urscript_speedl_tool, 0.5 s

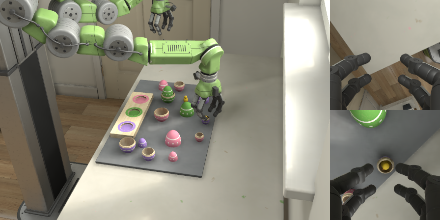R 128 882 1238, 0 100 0, 87 0 50, 32, tips 19 -24 147, 18 24 147, -18 22 146, -18 -23 146. L -44 790 1806, 0 100 0, -68 0 -74, 43, tips 18 30 147, 18 -29 146, -18 -29 146, -18 29 146. Base. Camera 946, -2 57 82, 100 3 0

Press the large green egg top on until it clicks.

speedl(in_tool([0.199, -0.050, -0.046, -0.01, -0.01, 0.35]), a=5) # right
rq_move(136) # right
set_thumb([0.000, -0.013, 0.000]) # right
set_index([0.000, 0.014, 0.002]) # right
set_middle([0.000, 0.015, 0.000]) # right
set_ring([0.000, -0.011, 0.001]) # right
speedl(in_tool([-0.001, 0.001, 0.000, 0.00, 0.00, 0.00]), a=5) # left
rq_move(166) # left
set_thumb([0.000, 0.000, 0.000]) # left
set_index([0.000, 0.000, 0.000]) # left
set_middle([0.000, 0.000, 0.000]) # left
set_ring([0.000, 0.000, 0.000]) # left
set_base([0.000, 0.000, 0.000])
